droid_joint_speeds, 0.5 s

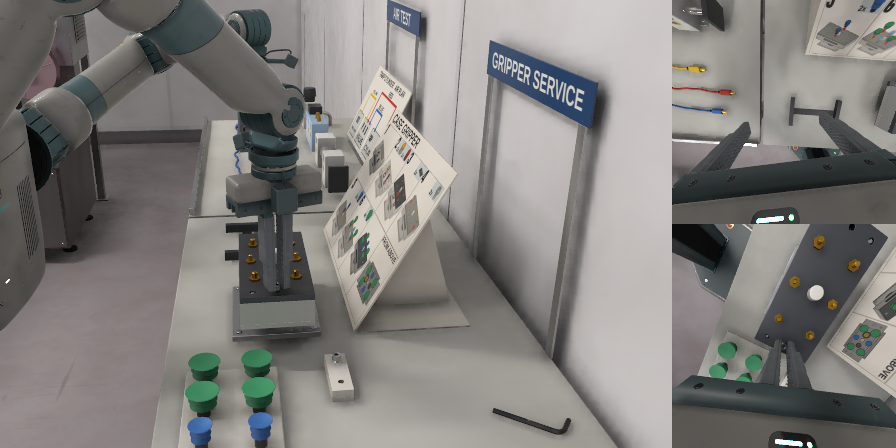R joints 146 8 -147 109 -31 49 112, 532 -86 115, 0 0 -100, 91 42 0, 11. L joints 130 67 -108 116 -68 101 -114, 467 400 162, -1 0 -100, 30 -95 0, 127. Torso joints 598. Base. Camera 571 -1010 584, 5 92 -38, 100 -5 1

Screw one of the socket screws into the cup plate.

[-0.22, 0.30, 0.40, 0.01, -0.53, 0.26, 0.09, 0.83, 0.00, 0.00, 0.00, 0.01, 0.00, 0.00, 0.01, 0.01, 0.002, 0.000, 0.000, 0.000]
